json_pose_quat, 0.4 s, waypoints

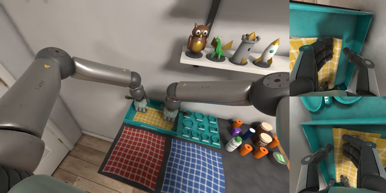R 647 28 29, 41 1 -91, -91 0 -41, 23, tips 0 -21 145, 23 19 146, 0 19 146, -23 19 146. L 661 206 30, 42 0 -91, 91 0 42, 23, tips 0 22 145, 23 -19 146, 0 -19 146, -23 -19 146. Base. Camera 134 27 649, 69 22 -69, 31 -95 0
{"right": {"position": [0.647, 0.028, 0.029], "rotation": [0.152, -0.692, 0.690, -0.147], "gripper": 0.023, "thumb": [0.000, -0.021, 0.145], "index": [0.023, 0.019, 0.146], "middle": [0.000, 0.019, 0.146], "ring": [-0.023, 0.019, 0.146]}, "left": {"position": [0.661, 0.206, 0.030], "rotation": [0.149, 0.692, 0.690, 0.152], "gripper": 0.023, "thumb": [0.000, 0.022, 0.145], "index": [0.023, -0.019, 0.146], "middle": [0.000, -0.019, 0.146], "ring": [-0.023, -0.019, 0.146]}, "base": [0.000, 0.000, 0.000]}

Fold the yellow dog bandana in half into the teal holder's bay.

{"right": {"position": [0.653, 0.027, 0.030], "thumb": [0.000, -0.021, 0.146], "index": [0.023, 0.021, 0.147], "middle": [0.000, 0.020, 0.146], "ring": [-0.023, 0.020, 0.147]}, "left": {"position": [0.668, 0.206, 0.030], "thumb": [0.000, 0.021, 0.145], "index": [0.023, -0.021, 0.147], "middle": [0.000, -0.020, 0.147], "ring": [-0.023, -0.020, 0.146]}}
